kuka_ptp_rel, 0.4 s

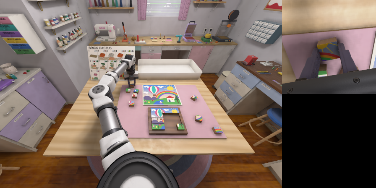R joints -30 88 88 56 93 91 150, 909 29 35, 0 0 -100, 7 -100 0, 35. Torso joints 642. Base. Camera 251 -5 576, 70 -5 -71, -7 -100 0

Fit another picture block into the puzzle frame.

PTP_REL {A1 -2.64, A2 2.62, A3 -1.97, A4 8.49, A5 -1.71, A6 3.21, A7 -5.69}
GRIP(30.1)
SET_torso({t1 -1.3})
